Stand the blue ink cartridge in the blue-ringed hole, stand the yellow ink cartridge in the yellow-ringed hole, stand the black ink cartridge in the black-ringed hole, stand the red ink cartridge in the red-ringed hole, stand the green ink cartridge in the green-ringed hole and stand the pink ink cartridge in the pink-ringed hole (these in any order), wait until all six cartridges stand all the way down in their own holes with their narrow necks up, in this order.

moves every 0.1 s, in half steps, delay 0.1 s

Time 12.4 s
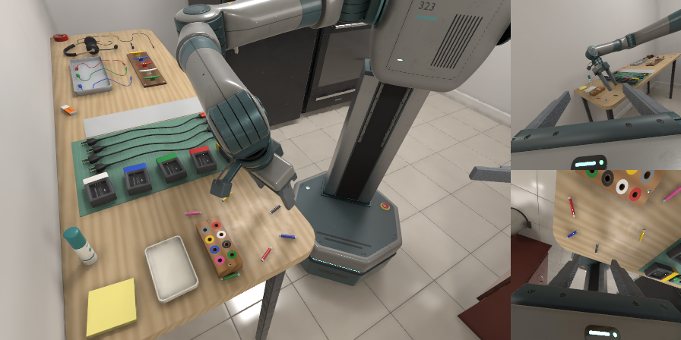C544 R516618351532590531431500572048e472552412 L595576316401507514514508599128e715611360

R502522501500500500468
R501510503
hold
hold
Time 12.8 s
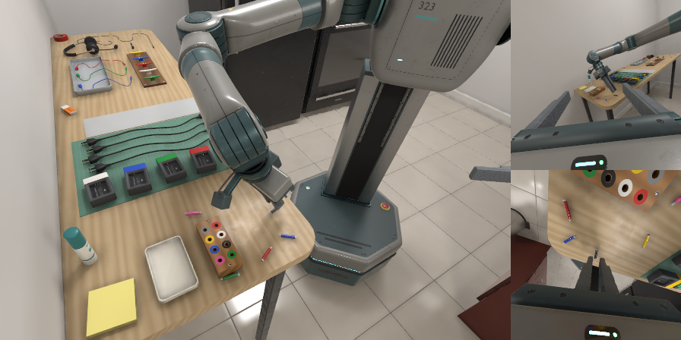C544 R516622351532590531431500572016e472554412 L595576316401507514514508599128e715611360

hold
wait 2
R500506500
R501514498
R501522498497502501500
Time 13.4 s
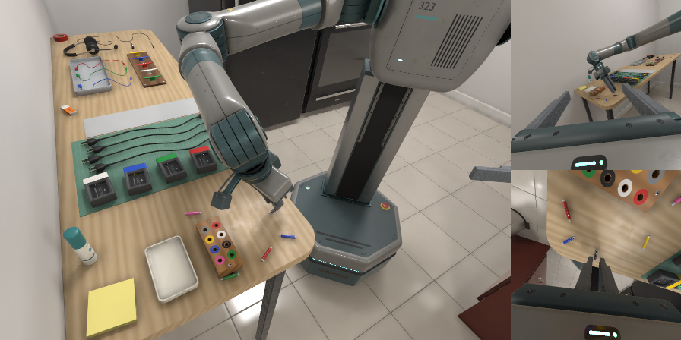C544 R516623351532590531431500572016e472554412 L595576316401507514514508599128e715611360

R501524498
R500522500
R501518503500500500500
R501512503
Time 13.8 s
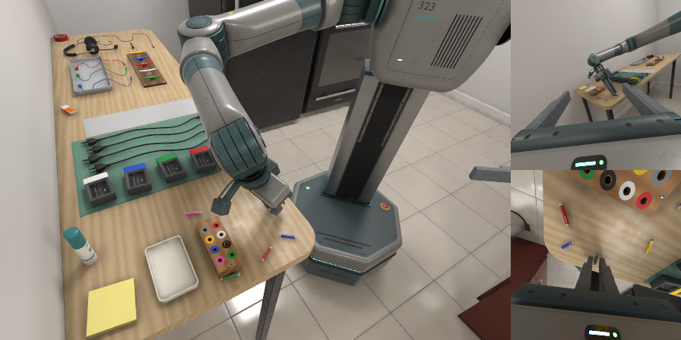C544 R516627350532590530431500573016e473556412 L595576316401507514514508599128e715611360

R502508501
hold
hold
hold
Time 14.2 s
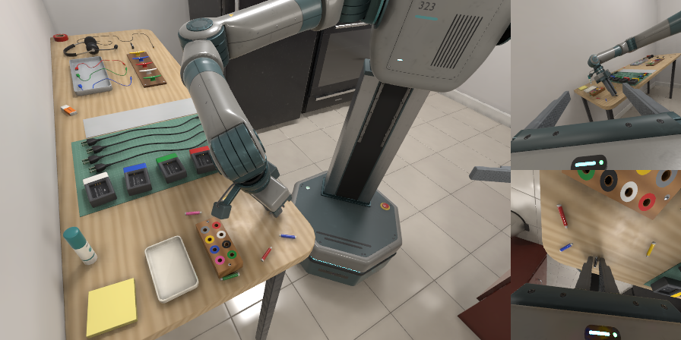C544 R516629350532590530431500573016e473557412 L595576316401507514514508599128e715611360

R501498503500500500484
hold
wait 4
R502496501
R502482501e500486496
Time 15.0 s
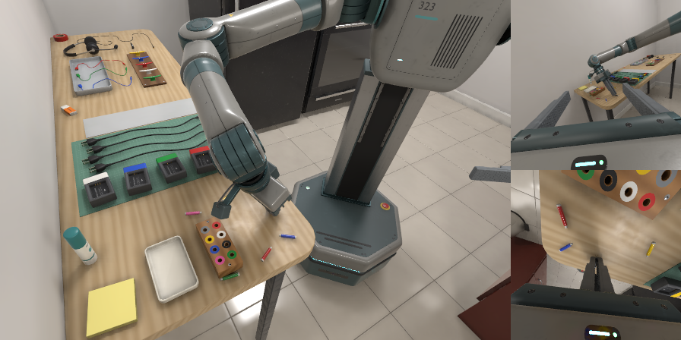C544 R516629350532590530431500573005e473557412 L595576316401507514514508599128e715611360

R500466500499500502500
R494444495494500508500
R489432487486500513500
R476434476476500524500
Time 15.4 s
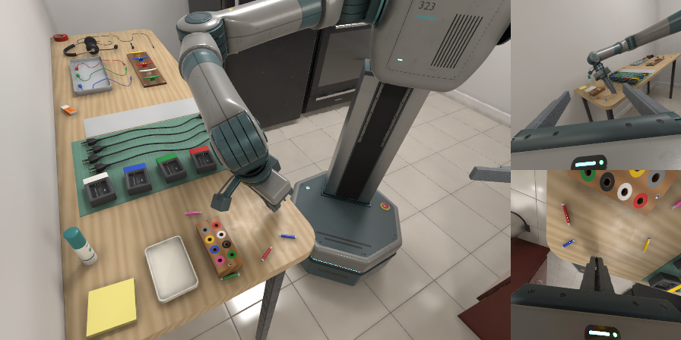C544 R515621349529592527431500573005e472552413 L595576316401507514514508599128e715611360

R465446467467500535500
R457462457460500543500
R455474452457498545500
R453482451456498547500
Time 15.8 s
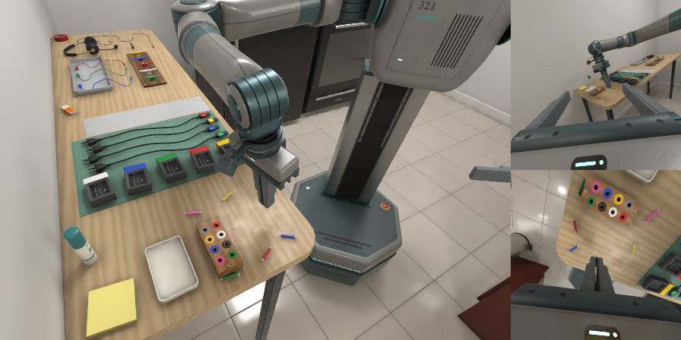C544 R509614342507600506431500572005e469546416 L595576316401507514514508599128e715611360

R453488451456500547500
R453492451456500547500
R453494451457500545500e496498507
R458498458461498541500
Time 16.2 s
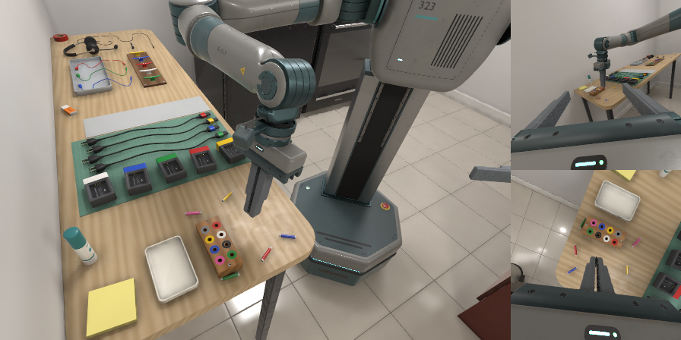C544 R500613334480596481431500572005e468545418 L595576316401507514514508599128e715611360

R466498465469500534500
R478498477479500523500
R488498485486500513500
hold
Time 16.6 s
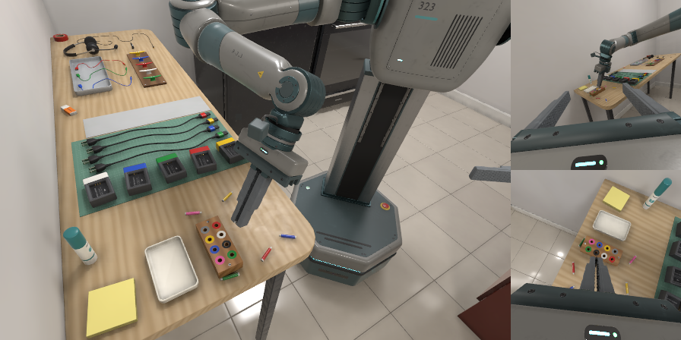C544 R495613328465588467431500572005e468546419 L595576316401507514514508599128e714611360

R498500499496500503500
hold
hold
hold
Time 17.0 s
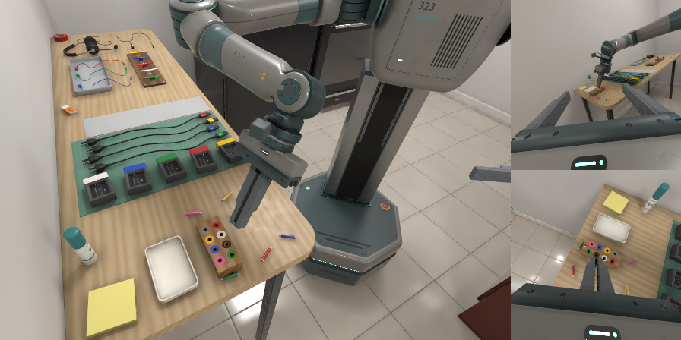C544 R495613328464587465431500572005e468546419 L595576316401507514514508599128e715611360

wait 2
R492506494
R482514486503500499500
R472522479
R473524475
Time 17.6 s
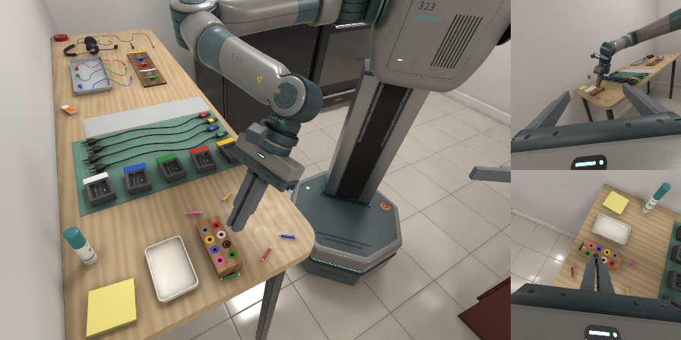C544 R492615326465587466431500572005e468547418 L595576316401507514514508599128e715611360

R473520477
R481516481
R486510488497500501500
R491508491496500503500
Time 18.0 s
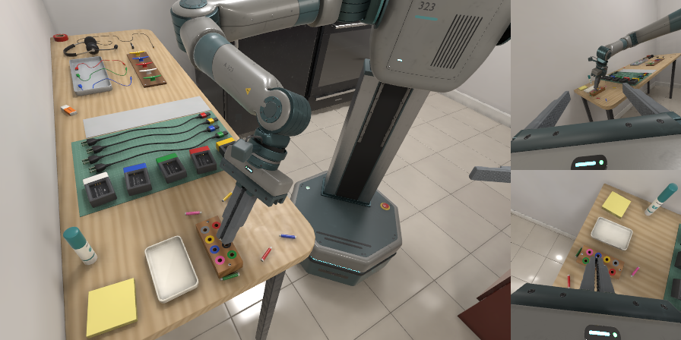C544 R488619322465587466431500572005e469549417 L595576316401507514514508599128e715611360

R496504495493500505500
R498502499490500511500
R501498503484500519500
R503498504476500526500
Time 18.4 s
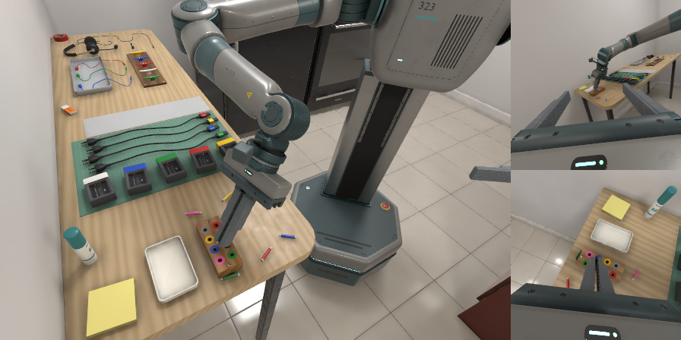C544 R488619322460583462431500572005e469550418 L595576316401507514514508599128e715611360

R506498505470500532500
R507500508467500535500
R507500508467500535500
R509502509467500533500
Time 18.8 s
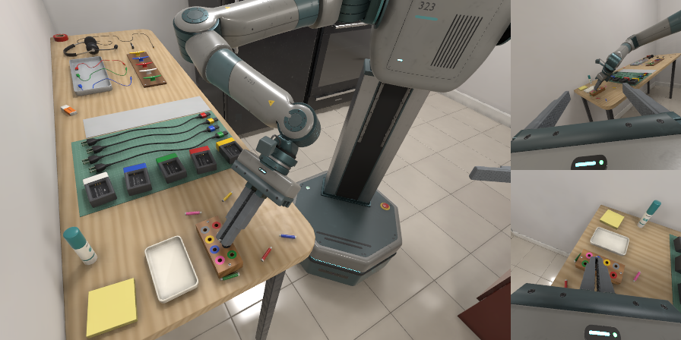C544 R489619322446566448431500572005e469556419 L595576316401507514514508599128e715611360

R509504509473500531500
R510506507478500525500
R508508506485500517500
R506506505490500511500
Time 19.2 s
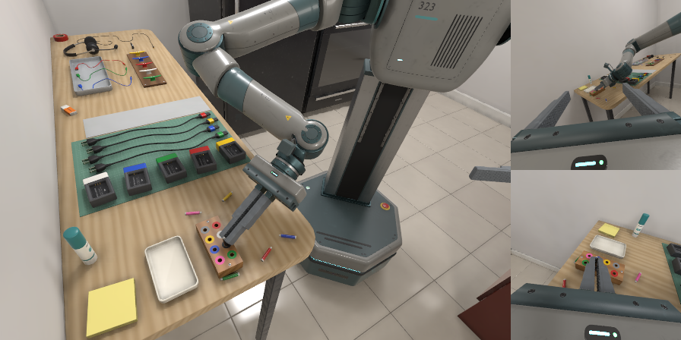C544 R490620323437549440431500572006e471561418 L595576316401507514514508599128e715611360

hold
R503500504496500503500
hold
hold
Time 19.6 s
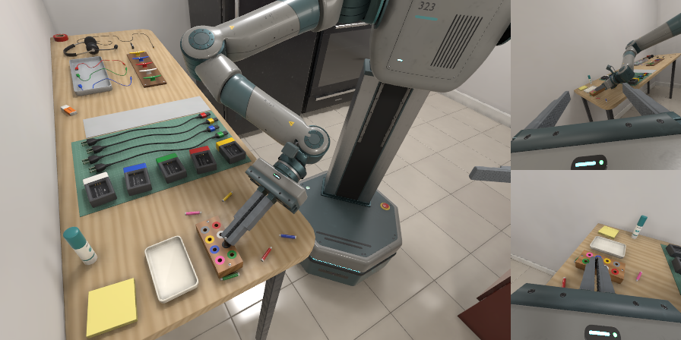C544 R490621324436545438430500572006e472564417 L595576316401507514514508599128e715611360

hold
R502498501500500500515
R502498501500500500510
hold
hold
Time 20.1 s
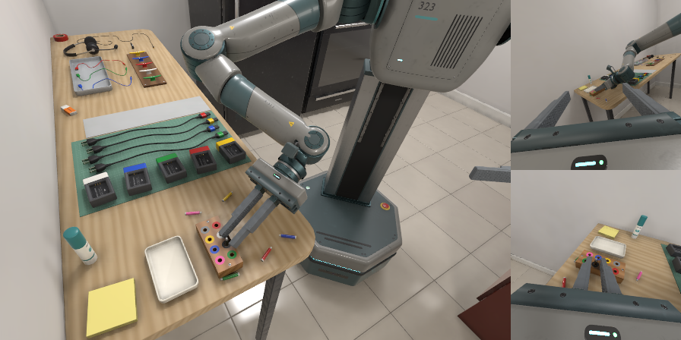C544 R490621324436545438430500572016e472564417 L595576316401507514514508599128e715611360

hold
hold
R501494503
R504482505497502496500
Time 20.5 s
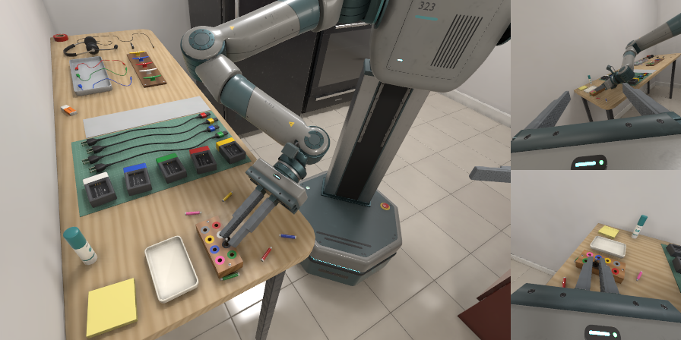C544 R490621324436545438430500572016e472564417 L595576316401507514514508599128e715611360

R509468505494506490500
R518462505482516473500e498490499
R526466502473526457500
R531472500461538440500
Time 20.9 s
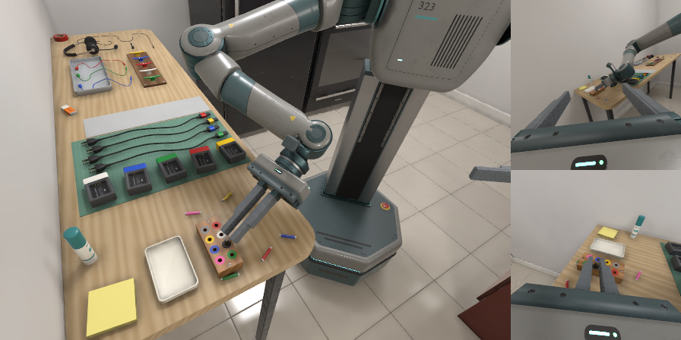C544 R492617324437547438435511575016e471563418 L595576316401507514514508599128e715611360

R535476498456546428500
R536480496453552422500
R536482496453558422500
R533486497454562423500e514530491
